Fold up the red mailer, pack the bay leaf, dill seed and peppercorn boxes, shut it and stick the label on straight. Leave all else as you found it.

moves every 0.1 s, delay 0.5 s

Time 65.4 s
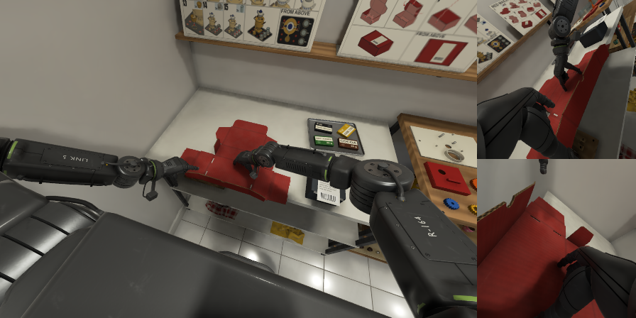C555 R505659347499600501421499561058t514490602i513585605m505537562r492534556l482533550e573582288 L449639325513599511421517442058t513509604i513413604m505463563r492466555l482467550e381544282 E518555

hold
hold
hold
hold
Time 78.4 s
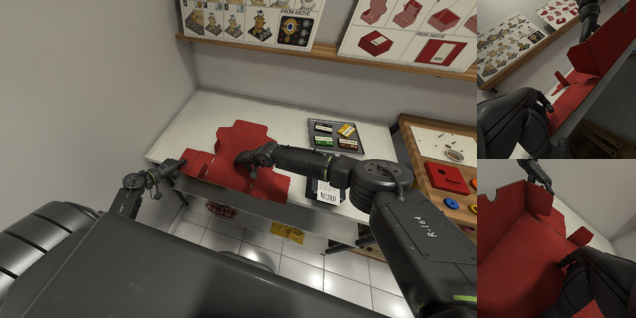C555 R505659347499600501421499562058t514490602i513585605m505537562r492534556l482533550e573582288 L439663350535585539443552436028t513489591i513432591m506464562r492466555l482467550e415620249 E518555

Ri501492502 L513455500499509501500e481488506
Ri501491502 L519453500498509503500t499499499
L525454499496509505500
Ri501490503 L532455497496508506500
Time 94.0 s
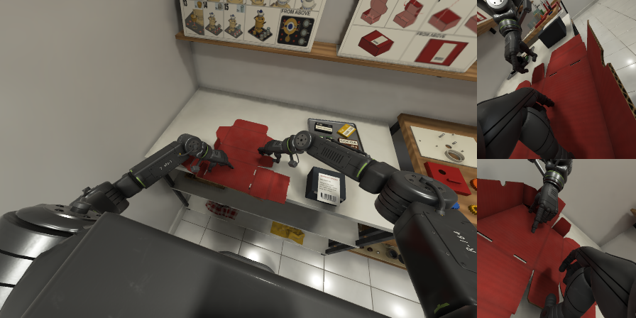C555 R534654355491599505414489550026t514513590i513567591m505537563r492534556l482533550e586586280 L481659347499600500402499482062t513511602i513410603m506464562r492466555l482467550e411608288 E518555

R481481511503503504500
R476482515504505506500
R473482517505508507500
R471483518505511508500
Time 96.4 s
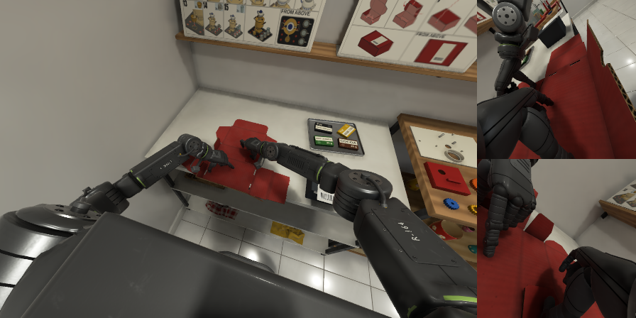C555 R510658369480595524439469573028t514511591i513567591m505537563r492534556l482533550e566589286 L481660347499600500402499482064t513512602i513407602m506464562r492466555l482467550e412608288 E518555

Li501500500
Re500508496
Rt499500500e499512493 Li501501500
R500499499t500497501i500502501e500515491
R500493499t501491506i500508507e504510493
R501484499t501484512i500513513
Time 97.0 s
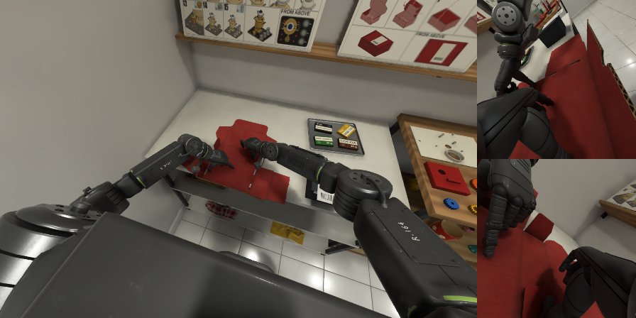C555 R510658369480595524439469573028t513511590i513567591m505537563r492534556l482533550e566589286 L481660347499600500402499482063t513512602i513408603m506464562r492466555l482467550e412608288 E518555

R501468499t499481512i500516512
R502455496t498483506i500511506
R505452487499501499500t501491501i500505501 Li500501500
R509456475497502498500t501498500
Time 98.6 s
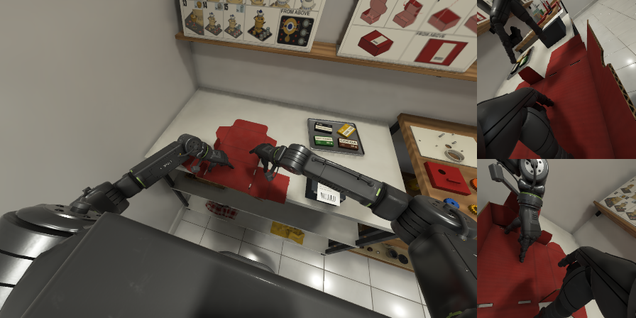C555 R520637337490598515445482582058t513491604i513587605m505537563r492534556l482533550e598592266 L481660347499600500402499482063t512512602i513409603m506464562r492466555l482467550e412608288 E518555

R501507441496508498500e506511474
R500506454497506499500e503508480
R500504471
hold
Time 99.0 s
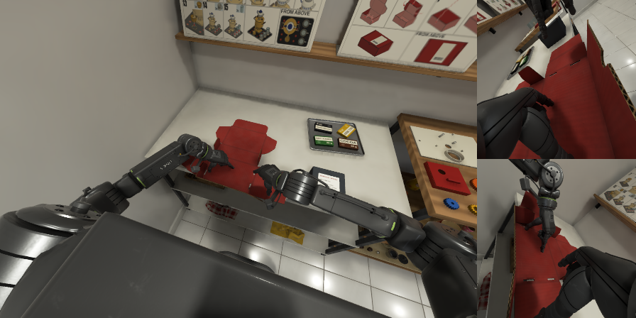C555 R521639315494599512454487588058t513491604i513587605m505537563r492534556l482533550e603598255 L481660347499600500402499482063t512512602i513409603m506464562r492466555l482467550e412608288 E518555

R500501493 Li501501500
R500501497 Li501502500
hold
hold
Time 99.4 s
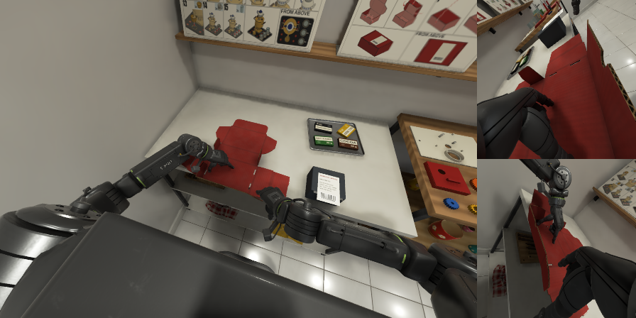C555 R521641298496599509462490592058t513491604i513587605m505537563r492534556l482533550e604601248 L481660347499600501402499482063t512512602i513409603m506464562r492466555l482467550e412608289 E518555

Li501501500
Lt501494501i501501500
hold
hold
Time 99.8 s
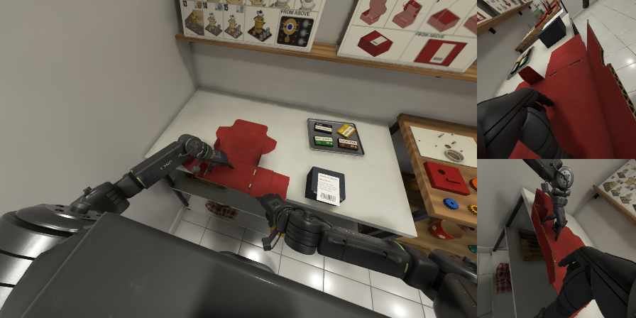C555 R521642295496600508462491592058t513491604i513587605m505537563r492534556l482533550e604601247 L481660347499600501402499482063t512512602i513409603m506464562r492466555l482467550e412608288 E518555

hold
Lt501493502
hold
hold
hold
hold
Li501501500
Li501501500
Li501501500
Lt501494501i501501500
Li501501500
Li501501500
hold
hold
hold
hold
Li500501500
hold
hold
Li501500500
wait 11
Li500501500
hold
hold
hold
hold
Li501501500
Lt501494502
hold
R500505499
R500513498 Li501501500
R499525498 Li501501500
R500535497 Lt501493501
R499537498 Li501500500
R500532498 Lt501494501
R503520502
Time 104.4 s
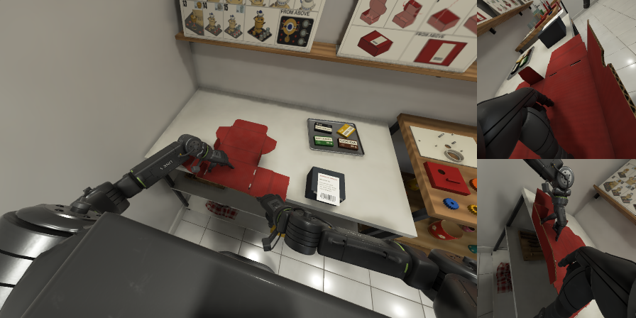C555 R521642295496600508462491592058t513491604i513587605m505537563r492534556l482533550e604602246 L481660347499600501402500482064t512513602i513409603m506464562r492466555l482467550e412608288 E518555

R509507508
R513497516e508489508
R514491523
R510488528
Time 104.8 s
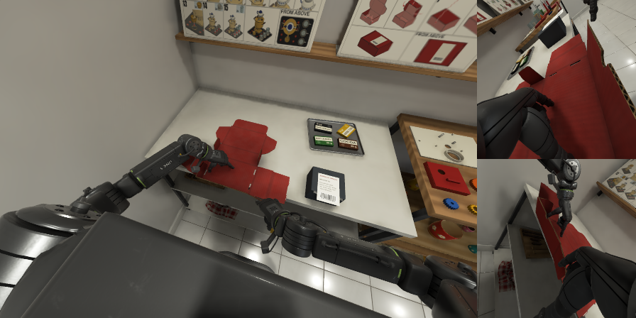C555 R521652294496600508462491592058t513491604i513587605m505537563r492534556l482533550e603605243 L481660347499600501402499482063t512512602i513409603m506464562r492466555l482467550e412608288 E518555

R505487531
R499488532
R492488532
R487490530500498500500
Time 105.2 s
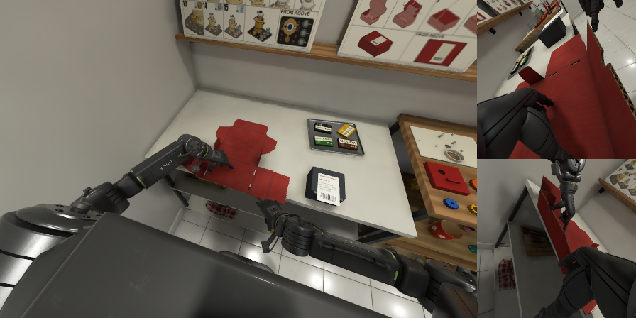C555 R524655297496600508462491592058t513491604i513587605m505537563r492534556l482533550e604603244 L481660347499600501402499482063t512513602i513409603m506464562r492466555l482467550e412608289 E518555

R481492527500497500500i500503499 Lt501493502
R477494522500496500500i500504498
R474496518501496500500i501505498
R472499512501495500500e480502521
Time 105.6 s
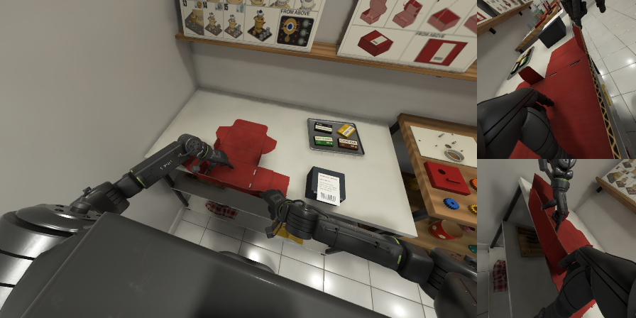C555 R525651306497600508462491592057t513491604i513585605m505537563r492534556l482533550e604600250 L481660347499600501402499482063t512513602i513409603m506464562r492466555l482467550e412608288 E518555

R471500506501495500500i501506498
R472503501500495500500i501507498 Lt501493501
R474504496500496500500 Lt501494501i500501500
R476506492500497500500i501506498
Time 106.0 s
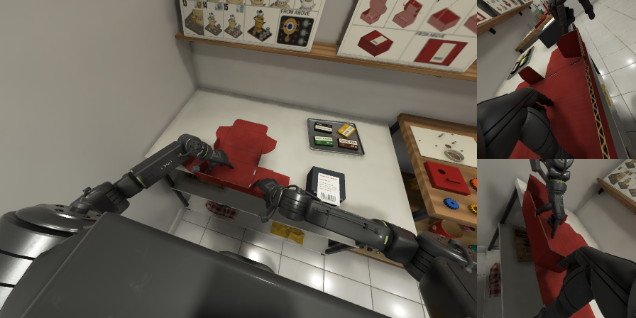C555 R520649314496600508460492591056t513491604i512584605m505537563r492534556l482533550e598600258 L481660347499600501402499482064t513513602i513409603m506464562r492466555l482467550e412608288 E518555

R479506489
R483507488i501501499
R485506487500499500500i501499500
R489505489
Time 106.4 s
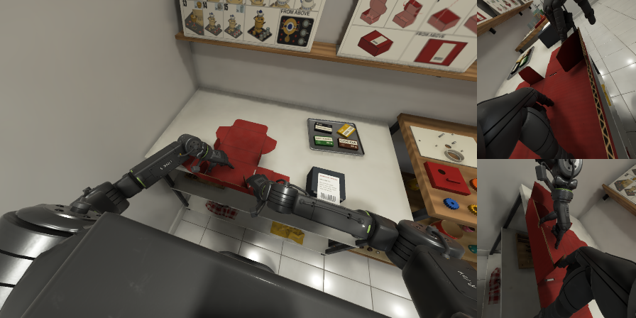C555 R512649316496600508455491589058t513491604i513587604m505537563r492534556l482533550e592602262 L481660347499600501402499482063t513512602i513409603m506464562r492466555l482467550e412608288 E518555

Ri500498501 Lt501494502i501501500
Ri500498501 Li501501500
Ri500497501 Li501501500
hold
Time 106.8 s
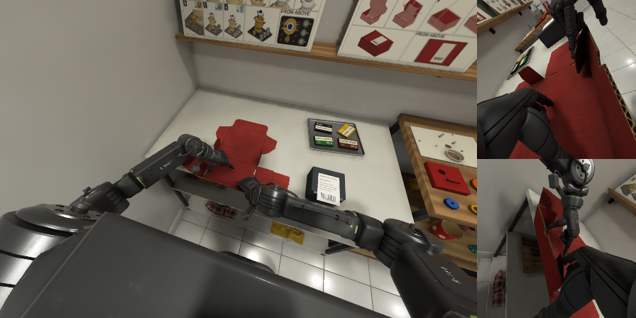C555 R505651313496600508454491588060t513491604i513591603m505537563r492534556l482533550e588605262 L481660347499600501402499482063t512512602i513409603m506464562r492466555l482467550e412608288 E518555

Ri500498501m500500499 Lt501493501
Ri500498501
Lt501494501
Ri500497500
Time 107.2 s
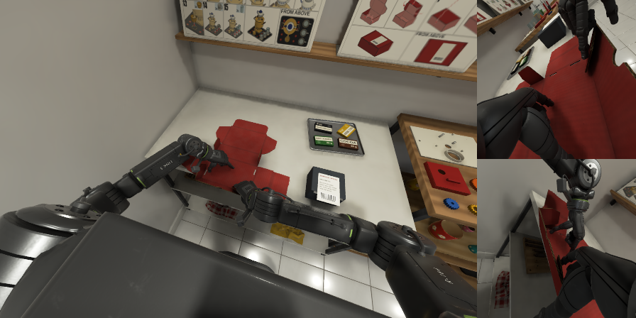C555 R503652311496600508453491588059t513491604i513589604m505537563r492534556l482533550e587606262 L481660347499600501402499482064t512513602i513409603m506464562r492466555l482467550e412608288 E518555

Rm500500501
R500501500
R501501500i500497501
Ri500496501 Lt501493502
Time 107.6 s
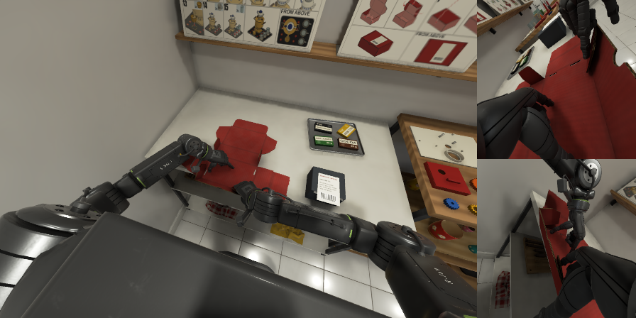C555 R503652311496600508453491588058t513491604i513588604m505537562r492534556l482533550e587606262 L481660347499600501402499482063t513512602i513409603m506464562r492466555l482467550e412608288 E518555

R501501499i500494502
Ri501493502
Ri501493502
hold
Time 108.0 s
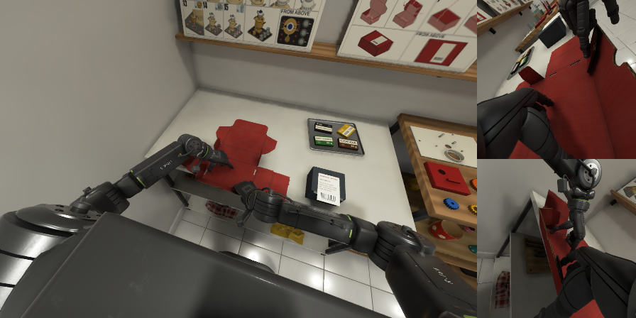C555 R503652311496600508453491588057t513491604i513586604m505537562r492534556l482533550e587606262 L481660347499600501402499482063t513513602i513409603m506464562r492466555l482467550e412608288 E518555

Ri500494501
Li500500499
Ri500495501 Lt500494501
hold
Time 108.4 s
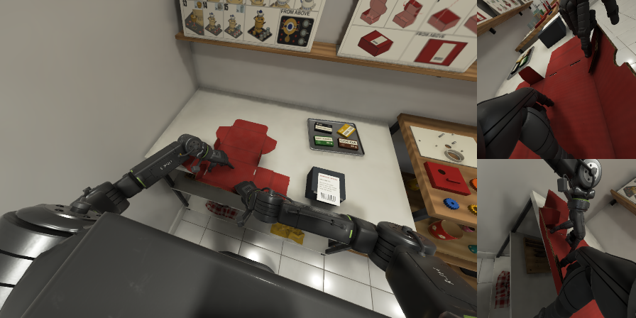C555 R503652311496600508453491588055t513491604i513582605m505537563r492534556l482533550e588606262 L481660347499600501402499482063t513513602i513409603m506464562r492466555l482467550e412608288 E518555

Rt500501501
R503497504t500508499i500497497
R508492509t500512495i500492487 Lt501494501
R510487512t499511493i500492485 Li501501500
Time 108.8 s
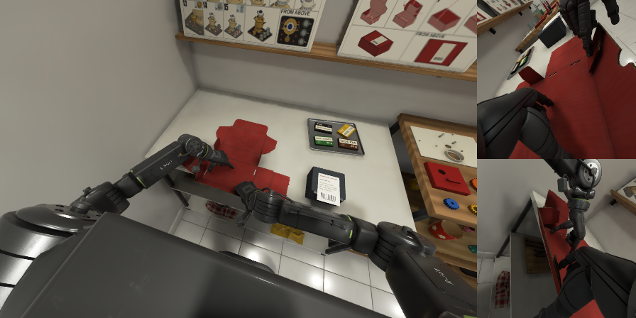C555 R503652311496600508453491588054t513491604i513579606m505537563r492534556l482533550e588606262 L481660347499600501402499482063t513512602i513409603m506464562r492466555l482467550e412608288 E518555

R510485510i500493488 Li501501500
R510480508t501499493i500498495 Li501501500
R511474507500501500500t504494492i500498499m500499500e511485508 Li501501500
R508471507502502501500
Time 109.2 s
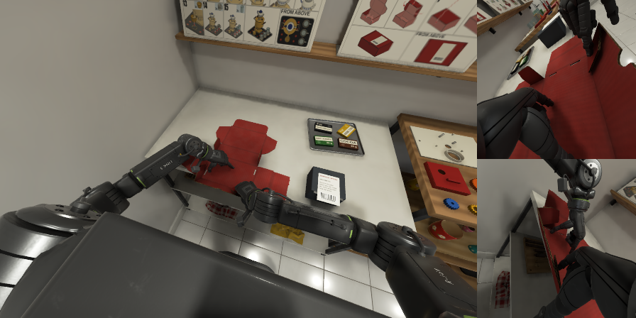C555 R504652311496600508453491588050t513494604i513576605m505537563r492534556l482533550e588605262 L481660347499600500402499482063t512512602i513409603m506464562r492466555l482467550e412608288 E518555

R504472507504502502500t500499489
R494479505509502505500t500502494
R483488502514502507500t500504496
R474497499518502509500t500502499i500499500 Li500501500
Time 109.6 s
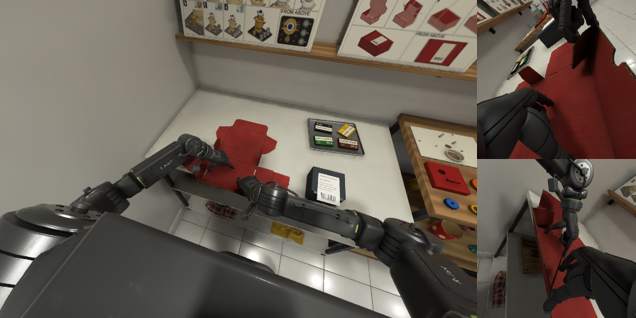C555 R507647314496600508453491588031t512509605i513568591m505537563r492534556l482533550e591602264 L481660347499600500402499482063t513512602i513409603m506464562r492466555l482467550e412608288 E518555

R469503498520503510500t500503501i500496499m500500499r500500499l501500499 Li500501500
R472511497518502509500t501500500i500501500m500500499r500501500l501500500 Li500501500
R479519498513502507500t500502499i500498499r500500499l500500499e483523481
R487527499509501504500t500500498i500502500m500500501r500500501l500500501e488517484
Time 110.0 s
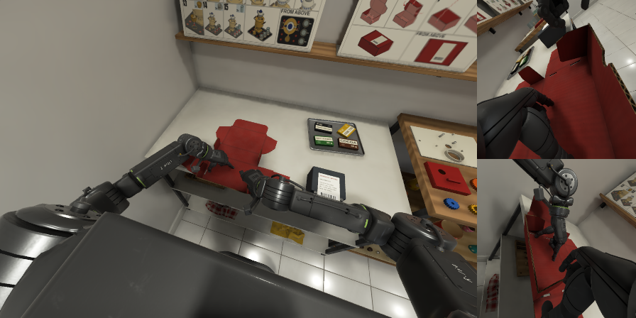C555 R507639317493599513455485588031t513508592i513567591m505537563r492534556l482533550e592601264 L481660347499600501402499482063t513512602i513409603m506464562r492466555l482467550e412608288 E518555

R494532500m500500501l500500501 Lt501493502
R497531500l501500500
R500526501
R502513506r500500499l500500499 Li501501500
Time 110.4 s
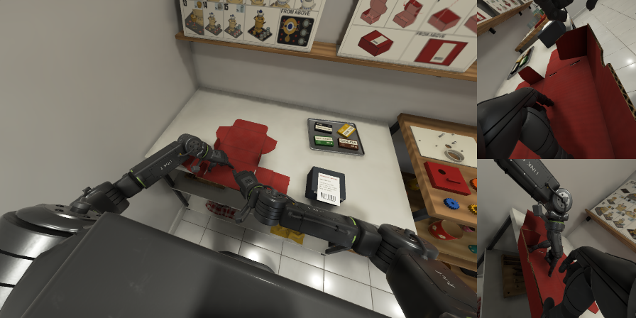C555 R499640317485594532460465584028t513510592i513566591m505537562r492534555l482533550e586610258 L481660347499600501402499482063t513512602i513409603m506464562r492466555l482467550e412608288 E518555

R506500515 Lt501493501i501501500
R507492520
R507490520
R506492516 Li501501500
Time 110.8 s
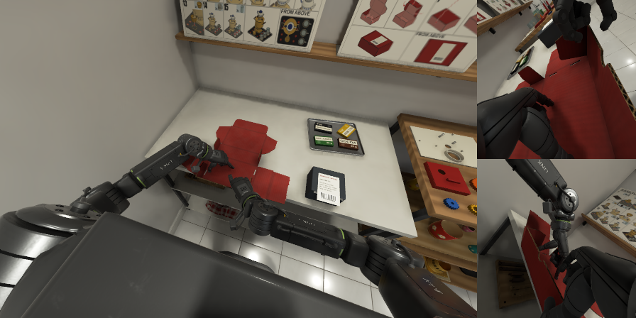C555 R496649317483591537461459583028t513511591i513567591m505537563r492534556l482533550e583613255 L481660347499600501402499482063t513513602i513409603m506464562r492466555l482467550e412608288 E518555

R505494512
R503496508 Li500501500
R502498505t500501500 Li500501500
R501499501 Li500501500
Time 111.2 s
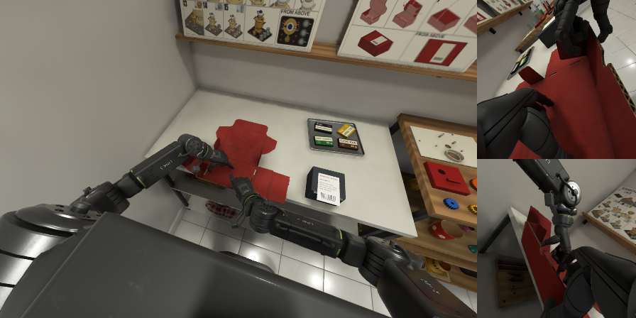C555 R498650321483591537461459582028t513511591i513567591m505537563r492534555l482533550e584612257 L481660347499600501402499482063t513512602i513409603m506464562r492466555l482467550e412608288 E518555

R499500498 Lt500493502
R499498494
R498494490e503499500
R499486487
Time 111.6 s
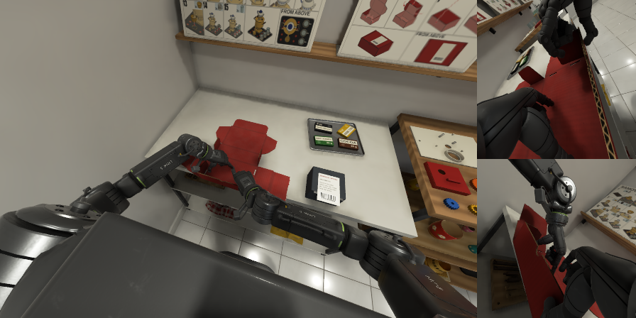C555 R499648325483591537461459582029t513511591i513567591m505537563r492534555l482533550e584611258 L481660347499600501402499482063t513512602i513409603m506464562r492466555l482467550e412608288 E518555

R501478486 Lt500492502i501500500
R509477483499502500500
R521482479498505499500
R535493473496509499500e525497476
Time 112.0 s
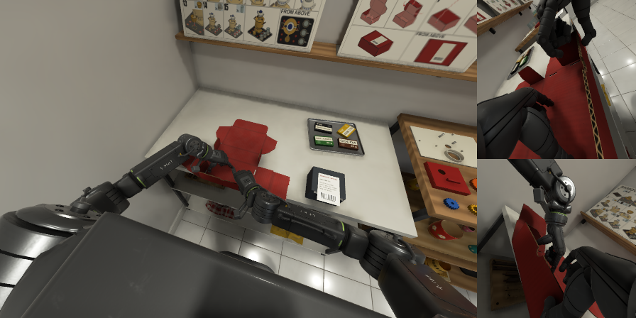C555 R499648325483591537461459582028t513511591i513567591m505537563r492534555l482533550e584611258 L481660347499600501402499482063t513513602i513409603m506464562r492466555l482467550e412608288 E518555

R548504468496513499500e531497465
R555515469497515499500
R557524474501516500500 Lt500493501
R555532484506516501500
